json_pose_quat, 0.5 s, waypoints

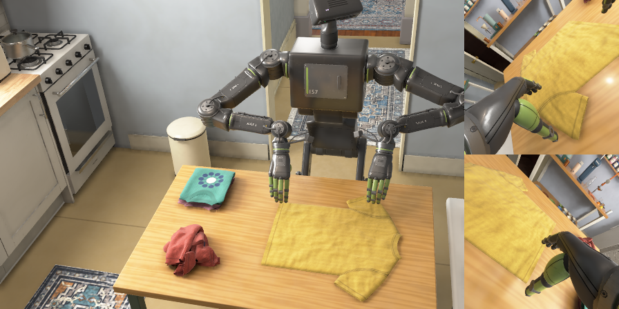R 428 -95 92, 0 0 -100, 99 14 0, 96, tips 15 -11 123, 21 105 125, 4 105 125, -13 106 122, -28 104 103. L 374 217 92, -1 -1 -100, -99 13 1, 96, tips 15 11 123, 21 -105 125, 4 -105 125, -13 -106 122, -28 -104 103. Base. Camera 1971 275 1352, -78 -28 -56, -28 95 -9
{"right": {"position": [0.428, -0.095, 0.092], "rotation": [0.001, 0.656, 0.755, -0.001], "gripper": 0.096, "thumb": [0.015, -0.011, 0.123], "index": [0.021, 0.105, 0.125], "middle": [0.004, 0.105, 0.125], "ring": [-0.013, 0.106, 0.122], "little": [-0.028, 0.104, 0.103]}, "left": {"position": [0.374, 0.217, 0.092], "rotation": [0.007, 0.660, -0.751, -0.001], "gripper": 0.096, "thumb": [0.015, 0.011, 0.123], "index": [0.021, -0.105, 0.125], "middle": [0.004, -0.105, 0.125], "ring": [-0.013, -0.106, 0.122], "little": [-0.028, -0.104, 0.103]}, "base": [0.000, 0.000, 0.000]}

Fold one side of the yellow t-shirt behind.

{"right": {"position": [0.429, -0.096, 0.078], "rotation": [0.001, 0.666, 0.746, -0.003], "gripper": 0.056, "thumb": [0.015, 0.013, 0.124], "index": [0.021, 0.080, 0.126], "middle": [0.004, 0.081, 0.125], "ring": [-0.012, 0.081, 0.122], "little": [-0.027, 0.085, 0.109]}, "left": {"position": [0.367, 0.215, 0.079], "rotation": [0.008, 0.666, -0.746, -0.001], "gripper": 0.056, "thumb": [0.015, -0.013, 0.124], "index": [0.021, -0.080, 0.126], "middle": [0.004, -0.081, 0.125], "ring": [-0.012, -0.082, 0.122], "little": [-0.027, -0.085, 0.109]}}
